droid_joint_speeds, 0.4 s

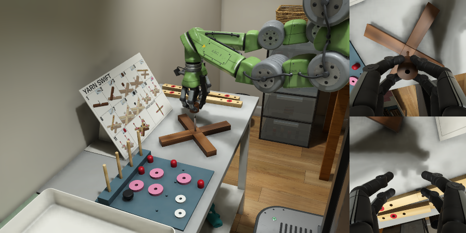R joints 0 0 67 24 38 -111 59, 555 -190 78, 0 3 -100, 92 -39 -2, 51, tips 18 -34 147, 18 34 146, -18 34 146, -18 -34 146. L joints -21 -10 70 46 49 -133 140, 491 37 137, 0 0 -100, -36 -93 0, 8, tips 19 11 145, 18 -13 145, -18 -14 145, -18 13 145. Torso joints 756. Base. Camera 143 1050 703, 34 -80 -49, -93 -36 -5

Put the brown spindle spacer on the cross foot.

[0.15, -0.09, 0.13, -0.06, -0.01, 0.02, 0.55, 0.59, 0.000, 0.000, 0.000, 0.000, 0.000, 0.000, 0.000, 0.000, 0.000, 0.000, 0.000, 0.000, 0.00, 0.00, 0.00, 0.00, 0.00, 0.00, 0.00, 1.00, 0.000, 0.000, 0.000, 0.000, 0.000, 0.000, 0.000, 0.002, 0.000, 0.000, 0.000, 0.000, 0.000, 0.000, 0.000, 0.000]
